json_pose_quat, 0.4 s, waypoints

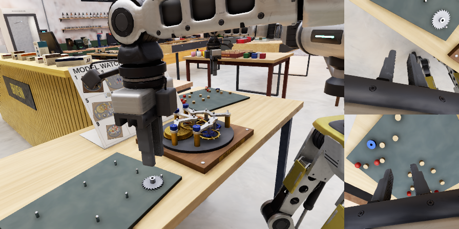R 288 -581 132, 1 0 -100, -9 100 0, 33. L 548 265 167, 0 0 -100, -40 -92 0, 22. Base. Camera 506 600 363, 1 -93 -36, -100 1 -7
{"right": {"position": [0.288, -0.581, 0.132], "rotation": [0.004, -0.045, 0.999, 0.002], "gripper": 0.033}, "left": {"position": [0.548, 0.265, 0.167], "rotation": [0.001, 0.979, -0.205, -0.001], "gripper": 0.022}, "base": [0.000, 0.000, 0.000]}

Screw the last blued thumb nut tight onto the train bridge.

{"right": {"position": [0.264, -0.633, 0.123], "rotation": [0.000, -0.188, 0.982, 0.002]}, "left": {"rotation": [0.000, 0.979, -0.205, -0.001]}}
